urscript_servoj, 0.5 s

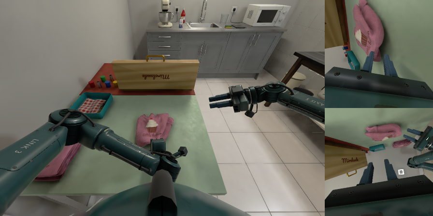R joints 66 62 -76 84 -33 56 -86, 524 -216 996, 19 89 -40, -98 19 -4, 30. L joints 68 10 -112 114 22 -109 26, 393 39 857, 72 25 -65, -67 -1 -74, 27. Torso joints 415. Base. Head 0 43. Camera 112 0 1348, 73 0 -68, 0 -100 0
servoj([1.1556, 1.0796, -1.3336, 1.4697, -0.5823, 0.9702, -1.5050]) # right
rq_move(184) # right
servoj([1.1943, 0.1714, -1.9543, 1.9843, 0.3793, -1.9107, 0.4608]) # left
rq_move(193) # left
set_torso([0.415])
set_base([0.000, 0.000, 0.0000])
set_head([-0.0013, 0.7517])

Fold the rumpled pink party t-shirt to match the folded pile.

servoj([1.1559, 1.0799, -1.3337, 1.4705, -0.5829, 0.9697, -1.5044]) # right
servoj([1.2619, 0.3843, -1.8235, 2.1419, 0.5478, -1.7272, 0.3322]) # left
